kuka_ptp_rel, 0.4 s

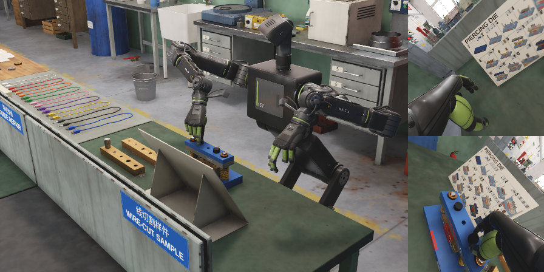R joints 118 37 -112 120 77 -50 56, 437 -47 145, 0 0 -100, 82 58 0, 10, tips 14 29 124, 16 65 125, 6 44 63, -10 41 57, -22 41 51. L joints 96 84 -73 113 81 -79 30, 438 396 209, 0 0 -100, -100 -1 0, 68, tips 15 -5 124, 24 -88 126, 6 -89 125, -10 -40 66, -21 -39 59. Torso joints 370. Base. Camera 1504 1344 939, -56 -72 -41, -78 63 -3

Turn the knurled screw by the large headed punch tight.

R: PTP_REL {A1 1.51, A2 -12.86, A3 1.07, A4 -0.86, A5 -2.21, A6 -25.35, A7 46.08}
R: GRIP(0.0)
R: SET_thumb({thumb_x 1.1, thumb_y -0.5, thumb_z 0.0})
R: SET_middle({middle_x 0.0, middle_y 0.8, middle_z -0.9})
R: SET_ring({ring_x -0.3, ring_y 1.2, ring_z -0.7})
R: SET_little({little_x -0.5, little_y 1.3, little_z 0.0})
L: PTP_REL {A1 -0.07, A2 0.00, A3 -0.06, A4 0.02, A5 -0.06, A6 0.10, A7 0.03}
L: GRIP(67.9)
